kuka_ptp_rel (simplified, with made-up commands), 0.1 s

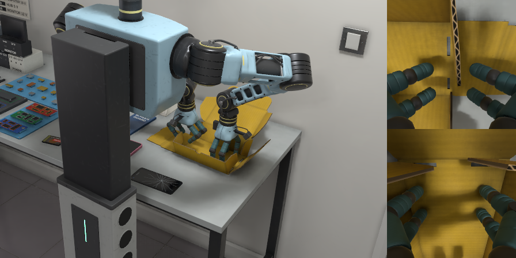R joints 80 37 -124 106 -113 55 80, 365 -148 17, 0 0 -100, -100 0 0, 72, tips 19 -44 131, 19 44 131, -19 44 131, -19 -44 131. L joints 33 17 -73 98 -149 91 161, 359 10 29, 9 0 -100, -1 100 0, 39, tips 19 28 112, 19 -28 112, -19 -28 112, -19 28 112. Torso joints 791. Base. Camera -972 -872 986, 73 47 -50, 56 -83 5

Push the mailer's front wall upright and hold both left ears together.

R: GRIP(57.4)
L: PTP_REL {A1 0.01, A2 0.15, A3 -0.12, A4 -0.06, A5 -0.41, A6 -0.37, A7 0.00}
L: GRIP(39.3)
